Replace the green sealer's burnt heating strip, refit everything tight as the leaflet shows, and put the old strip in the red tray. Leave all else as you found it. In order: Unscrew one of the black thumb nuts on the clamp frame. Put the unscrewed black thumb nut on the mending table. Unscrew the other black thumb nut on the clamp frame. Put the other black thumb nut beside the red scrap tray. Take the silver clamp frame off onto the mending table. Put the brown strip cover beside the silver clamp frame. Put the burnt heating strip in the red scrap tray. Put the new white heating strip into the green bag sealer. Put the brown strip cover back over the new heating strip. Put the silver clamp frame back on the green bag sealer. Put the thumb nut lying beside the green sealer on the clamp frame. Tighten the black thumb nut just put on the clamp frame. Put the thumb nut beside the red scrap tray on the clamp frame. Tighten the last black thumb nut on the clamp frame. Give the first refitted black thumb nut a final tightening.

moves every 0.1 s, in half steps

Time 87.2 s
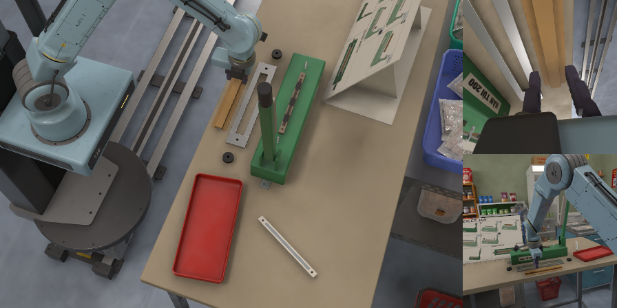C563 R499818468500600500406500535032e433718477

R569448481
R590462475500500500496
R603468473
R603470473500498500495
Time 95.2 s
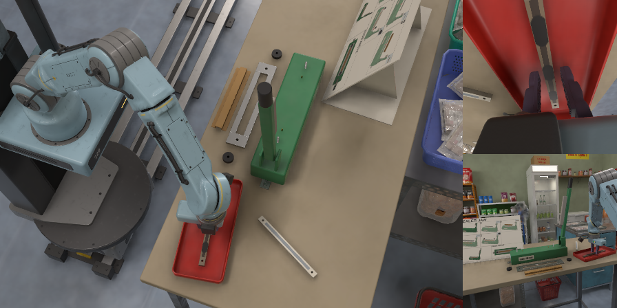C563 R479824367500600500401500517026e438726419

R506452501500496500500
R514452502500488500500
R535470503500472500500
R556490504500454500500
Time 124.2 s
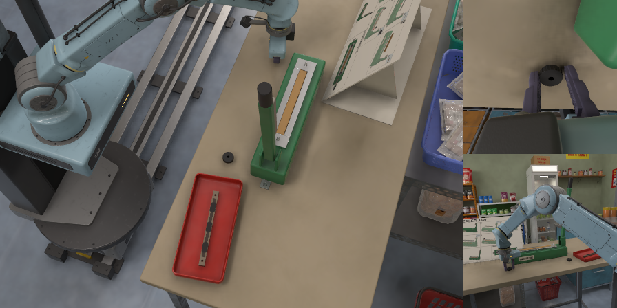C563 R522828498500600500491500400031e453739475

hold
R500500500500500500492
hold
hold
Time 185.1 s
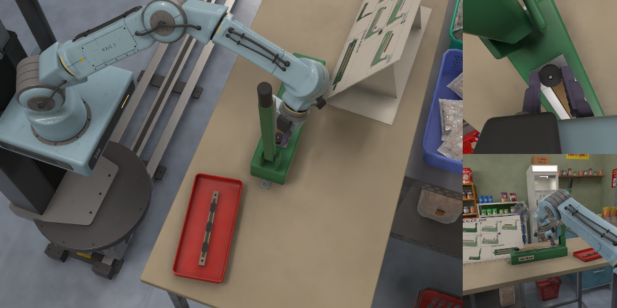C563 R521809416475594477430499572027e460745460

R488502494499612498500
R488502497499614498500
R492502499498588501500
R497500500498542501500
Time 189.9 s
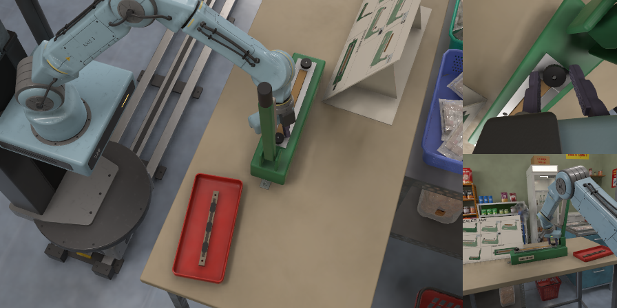C563 R523809420516594470412500452037e443724456

R491498505500434500500
R496498498500482500488
R502502496500536500500
R504502492500582500500
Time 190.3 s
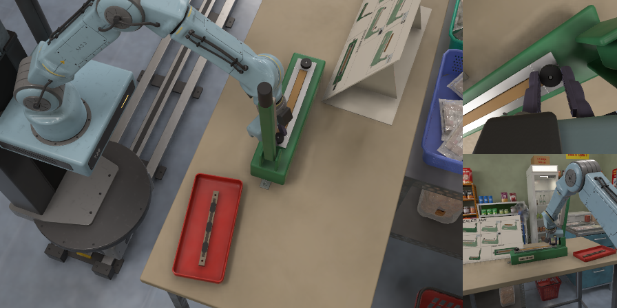C563 R522809420526594478435500424027e441721452

R506502488500604500500
R503502488500612500494
R500502487500612500500
R499502486500612500500
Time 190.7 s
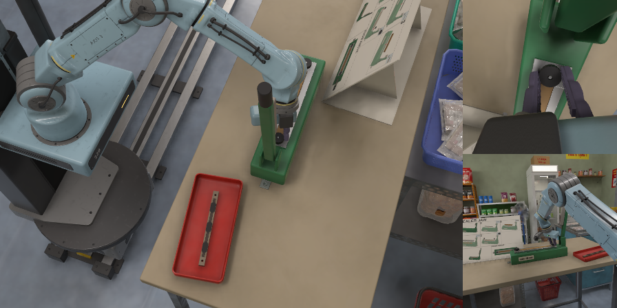C563 R522809418499594466400499502026e451733463

R496502488500612500500
R494502489499612498500
R493502491499612498500
R491502492499612498500
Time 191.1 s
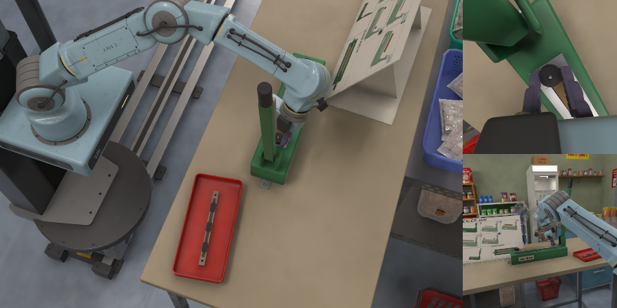C563 R520809416473594478435499576026e461747460

R491502495499612498500
R490502497499610498500
R493502495499576498500
R500502490499528498511
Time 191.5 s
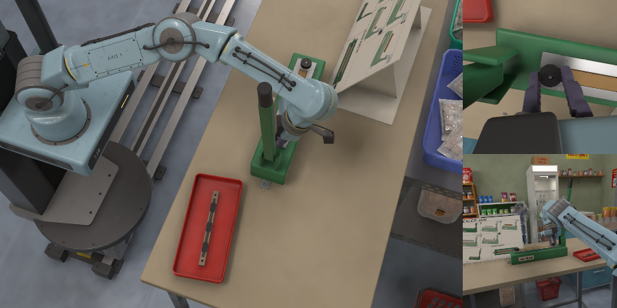C563 R518809415466594501501499600026e464753453

R507502489497470500500
R515502490499420498500
R518498504500396500500
R516498508500390500500
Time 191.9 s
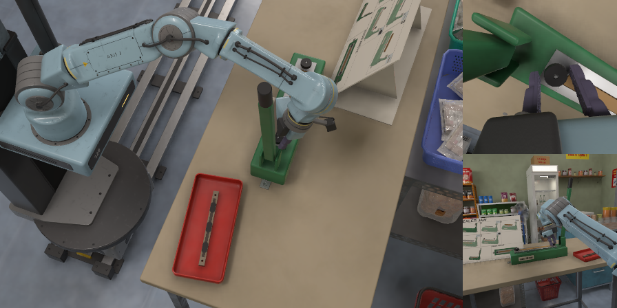C563 R520809414468594488464500593037e463750456

R516500510499390498500
R513498513499392498500
R508498517500390500500
R505498516500392500500e450430498
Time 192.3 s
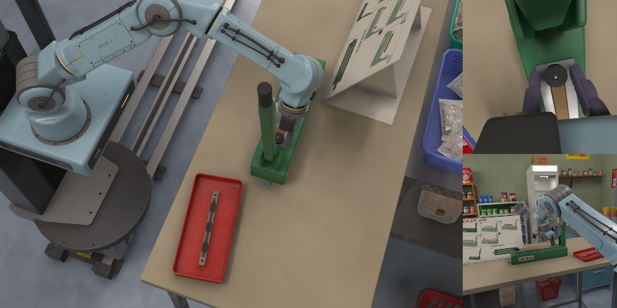C563 R523809416491594467403499525037e455738463

R502498519499390498500
R499498518499390498500
R494500515500390500500
R490498510500396500500
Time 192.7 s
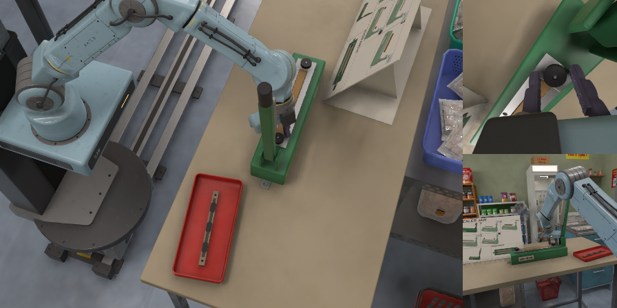C563 R523809420518594472417500445037e444724456

R491496507499428498500
hold
R500502503500496500500
hold
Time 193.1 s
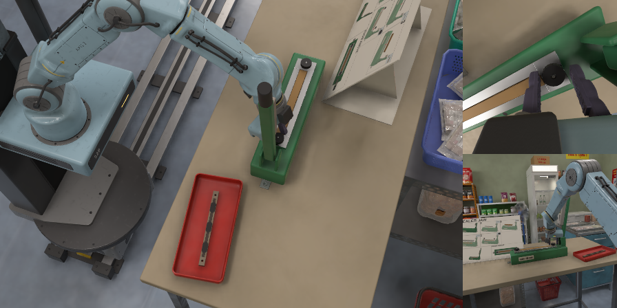C563 R522809421527594479439500421037e439720450

R500500497500500500493
R500500497
R496500495
R495500497501502502490
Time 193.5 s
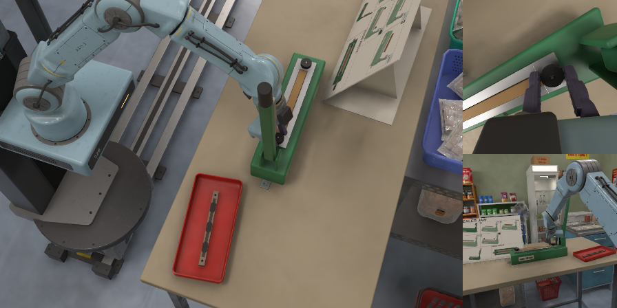C563 R522809421527594479439500421030e439720450

hold
hold
hold
hold
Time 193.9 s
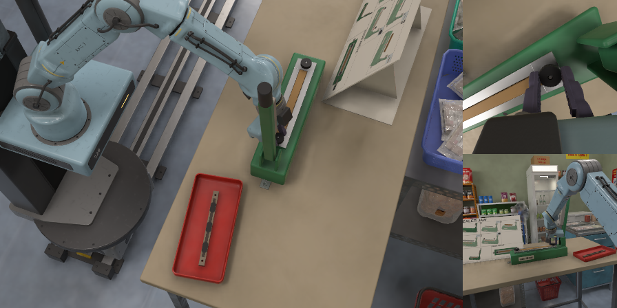C563 R521809421526594479438500421026e439720449

R500500500500500500490
hold
hold
R503500495500544500500
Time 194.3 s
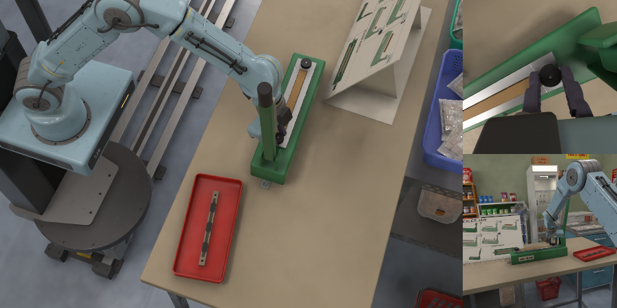C563 R521809421526594479438500421026e439720449

R505500491500590500500
R504500489500608500500
R502500486500614500500
R499500486500614500500
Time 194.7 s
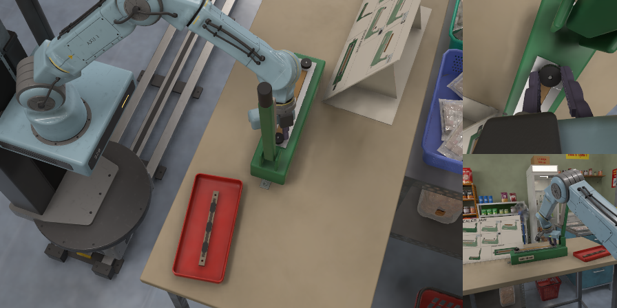C563 R522809418505594467401500485026e448730462

R497500487500612500500
R495500487500614500500
R491500489500614500500
R490500490498614501500
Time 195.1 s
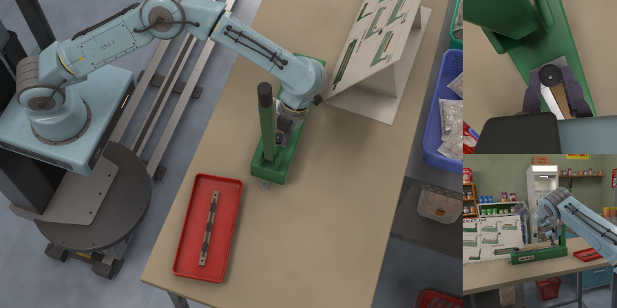C563 R521809416478594474423499564026e459744461

R489500493500612500500
R490502497500588500500
R494502499499556498500
R500500500500500500500
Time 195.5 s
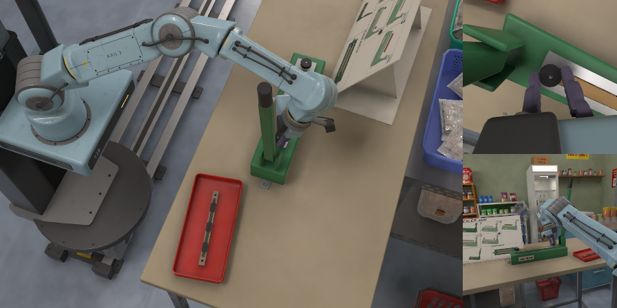C563 R519809415467594492475500597026e463751455

hold
hold
hold
hold
R500500500500498500510
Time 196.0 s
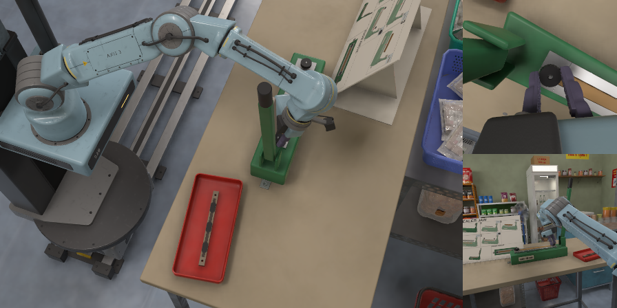C563 R519809415467594490468499595026e463751456

R500500500500498500506
hold
hold
R500500500500500500505
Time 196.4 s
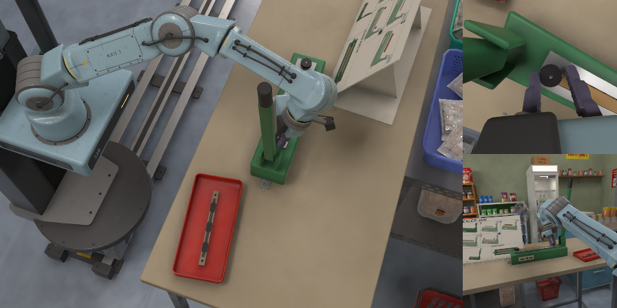C563 R519809415467594489467499595032e463751456

R502498499
R502498496
R501486494
R500470497
